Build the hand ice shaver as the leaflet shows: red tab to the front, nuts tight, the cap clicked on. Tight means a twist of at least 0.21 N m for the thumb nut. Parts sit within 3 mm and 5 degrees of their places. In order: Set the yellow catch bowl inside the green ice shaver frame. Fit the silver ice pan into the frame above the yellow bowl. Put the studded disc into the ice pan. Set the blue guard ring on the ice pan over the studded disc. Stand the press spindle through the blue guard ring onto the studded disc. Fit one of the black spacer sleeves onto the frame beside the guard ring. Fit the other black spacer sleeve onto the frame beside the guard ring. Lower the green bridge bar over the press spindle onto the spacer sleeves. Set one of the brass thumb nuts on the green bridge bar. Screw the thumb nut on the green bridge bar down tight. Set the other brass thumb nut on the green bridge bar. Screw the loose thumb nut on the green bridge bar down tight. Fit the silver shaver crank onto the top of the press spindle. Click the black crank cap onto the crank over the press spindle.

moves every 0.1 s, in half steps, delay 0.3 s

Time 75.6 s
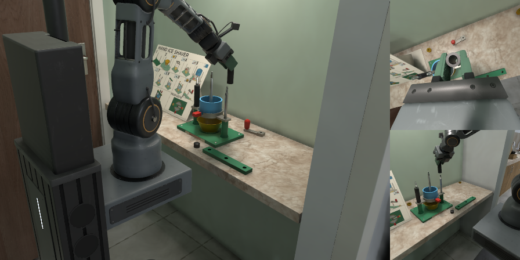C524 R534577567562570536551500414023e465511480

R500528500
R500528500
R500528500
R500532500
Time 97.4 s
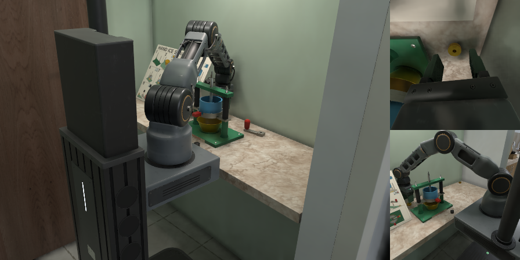C524 R533640624500600500564500577056e508548555

R500512498
R500526498500500498500
R500532500
R498530500
R498526500
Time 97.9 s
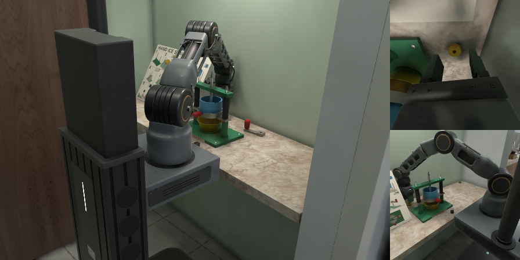C524 R533641623500600500564500577056e508548556

R500520500
hold
hold
R500500500500500500460
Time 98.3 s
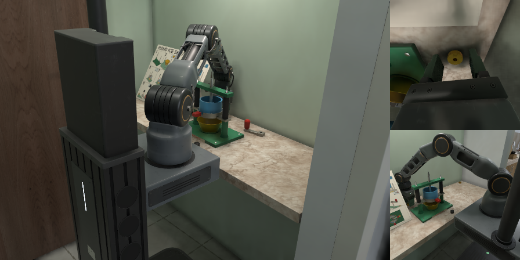C524 R533648623501600500564500577056e508551557

R500500500500500500460
R500500500500500500460
hold
R500500500500500500460
R500500500500500500460
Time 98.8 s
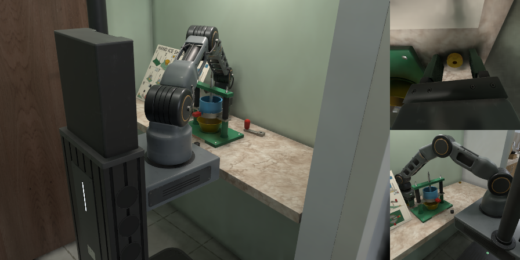C524 R533649623501600500564500577056e508552558

R500500498500500500465
hold
R500500500
hold
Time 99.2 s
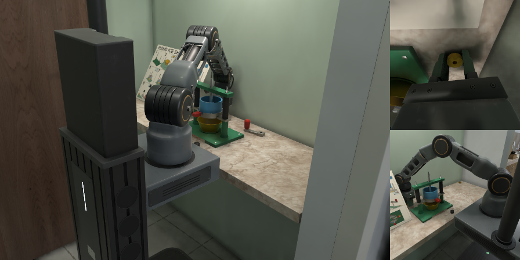C524 R533649623501600500564500577030e508552558

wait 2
R509486491
R519470483
R529448470502496500500
R536432461502490500500
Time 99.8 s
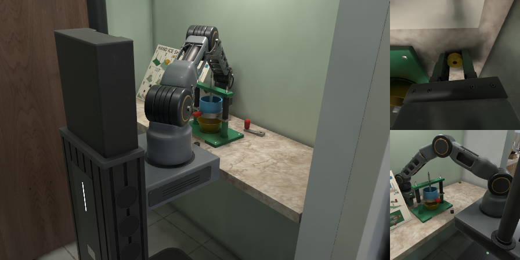C524 R533649623501600500564500577029e508552558

R533418457500478500500
R521414455498468500500
R502416460498464500500
R489420464500464500500
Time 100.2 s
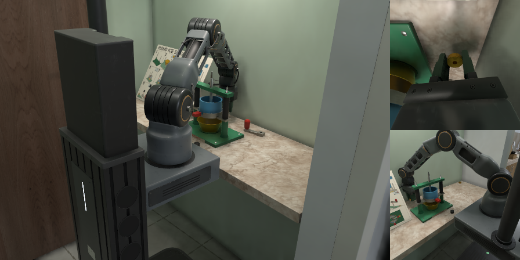C524 R539639618501600501561499579029e510544552

R476428470500464500500
R467434475500462500500
R461440480498462498500
R458444481498464500500
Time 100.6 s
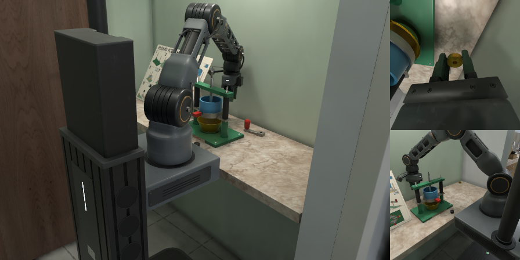C524 R541621609501600501540499592029e507531541

R458448483500464500500
R456452485500464500500
R453456487500464500500
R453460489500464500500
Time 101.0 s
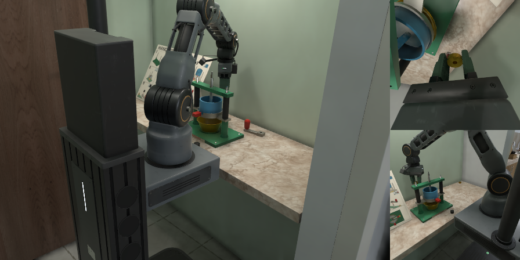C524 R533608604501600501512499599029e501523533

R451462488500462500500
R449464490500462500500
R447466490500464500500
R445468491500466500500
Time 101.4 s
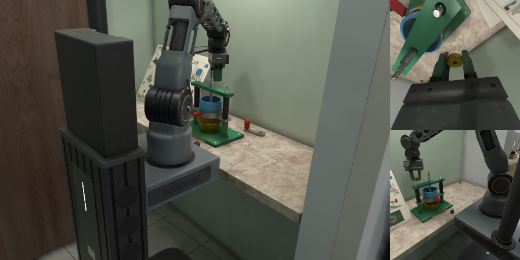C524 R523598601501600502485498599029e495518525

R447474492500472500500
R454486495500480500500
R474500498500490502500
R492512499498496502500
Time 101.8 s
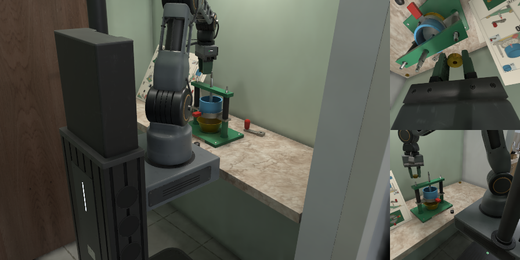C524 R513592599501600502461498592029e491515519

hold
R500504500498500500500
hold
hold
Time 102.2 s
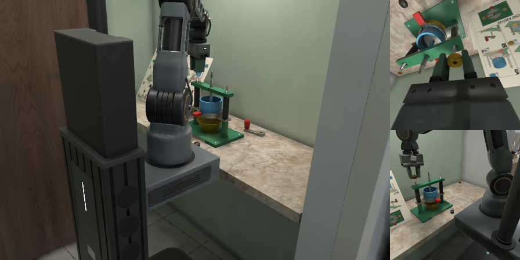C524 R505590598501600502450499586029e489515518

R502500500
R502504500
R500508500
R500510500
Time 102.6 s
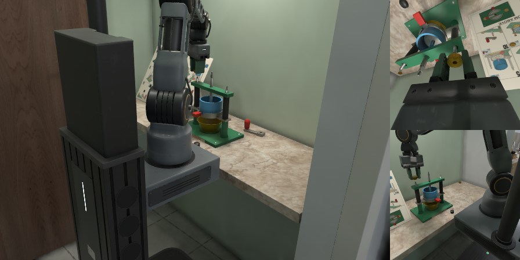C524 R505591598501600501450500586029e489515518

R500510500
R500510500
R500510500
R500510500
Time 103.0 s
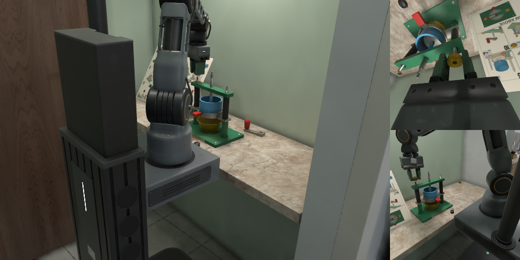C524 R505592598501600501450500586029e489515519

R502510500
R500510500
R500510500
R500510500
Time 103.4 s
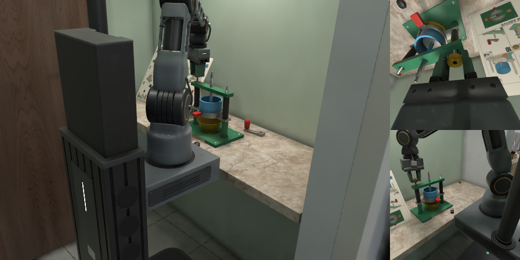C524 R505595598501600501450500586029e489515520

R500510500
R500510500
R500510500
R500510500
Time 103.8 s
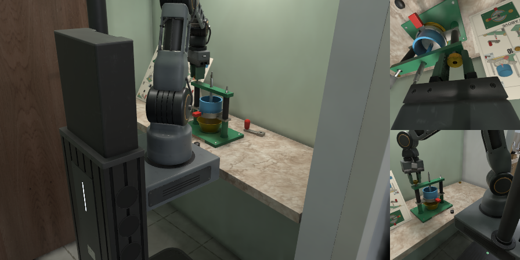C524 R505597598501600501450500586029e489515521

R500510500
R500512500
R500516500
R500500500
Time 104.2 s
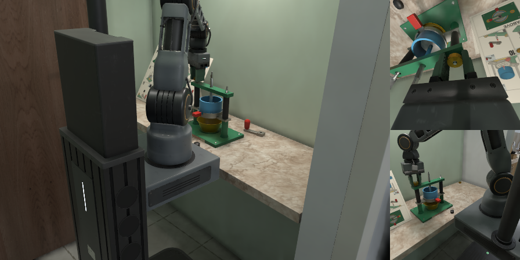C524 R505599598501600501450500586029e489516521

hold
hold
hold
hold
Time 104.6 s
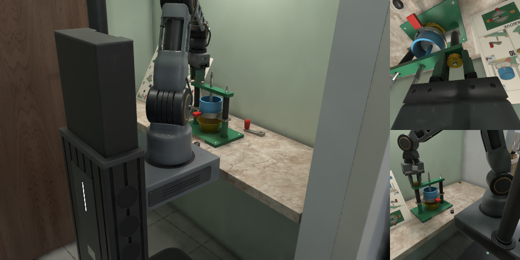C524 R505599598501600501450500586029e489516521

hold
R500498500500546500500
R500498500500592500500
R500498500500608500500
R500498500500610500500
R500498500502610502500
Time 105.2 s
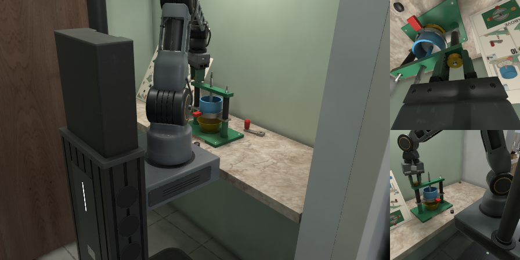C524 R505599598501600501453500588029e489516521

R500498500502610502500
R500498500500610500500
R500498500500610500500
R500498500502610500500
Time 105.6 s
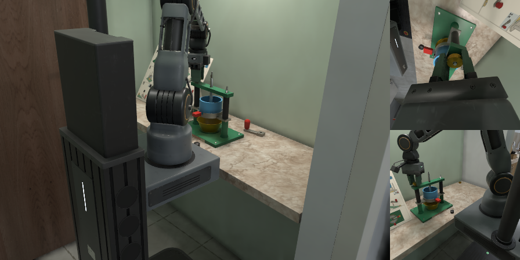C524 R505599598501600501541499591029e489516521

R500498502502602500500
R500498502502564502500
hold
R500498500500504500500
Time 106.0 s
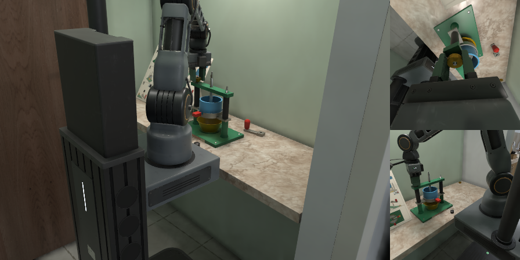C524 R505599598501600500591499542029e489516521

hold
hold
R500498500500500500510
hold
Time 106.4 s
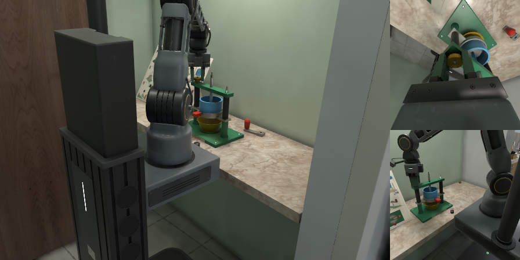C524 R505599598501600501600499504029e489516521

hold
R500498500500492500500
R500500500500454500500
R500502500500414500500
R500502500500394500500
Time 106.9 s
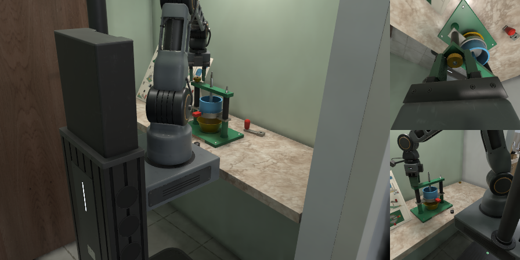C524 R505599598501600501600499505039e489516521

R500500500500390498500
R500500500500390498500
R500500500498388498500
R502500500498388500500
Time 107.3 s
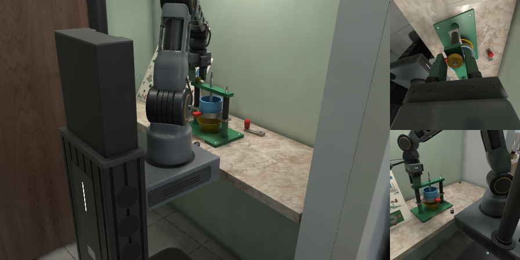C524 R505599598500600501584499554039e490516521

R500500500500390500500
R500500500500390500500
R500500500500390498500
R500500500498390498500
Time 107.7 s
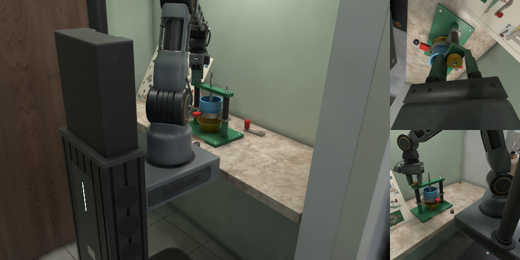C524 R505599598501600501516499599039e489516521

R500498498498390498500
R500500500500388500500
R500500500500388500500
R500500500498390500500
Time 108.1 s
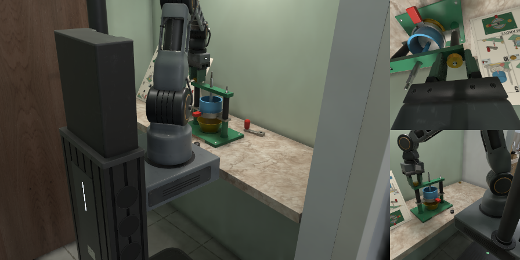C524 R505599598501600501431500572039e489516521

R500500500498390498500
R500500500500388498500
R500500500500390500500
R500500500500390500500
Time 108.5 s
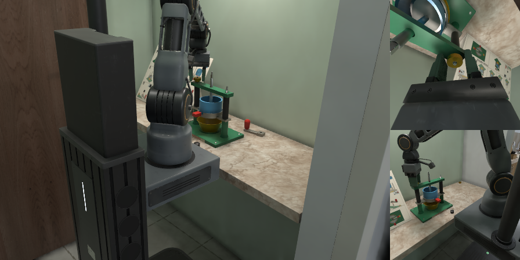C524 R505599598501600501400501497039e489516521

R502500500500390500500
R500498500500388498500
R500500500500388498500
R500500500498388498500
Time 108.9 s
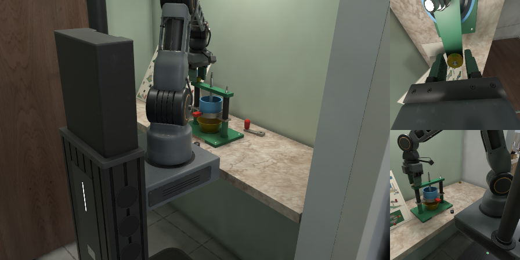C524 R505599598500600501435501424039e489516521

R500500500498390500500
R500500500500390500500
R500500498500390500500
R500500498500390498500
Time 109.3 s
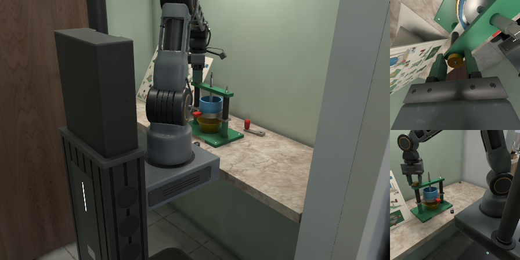C524 R505599598501600501502501400039e489516521

R500500500500396498461
R500500500500436500500
R500500500500484500500
R500500500500542500500
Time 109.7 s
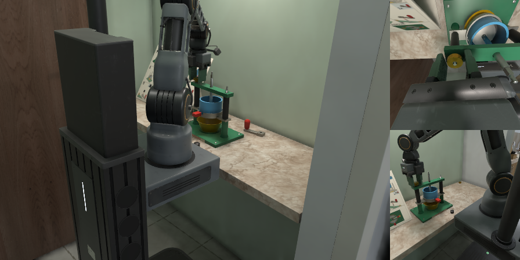C524 R505599598501600501581500441039e490516521

R500500500500588500500
R500500500500608502500
R500500500502610502500
R500500500502612500500
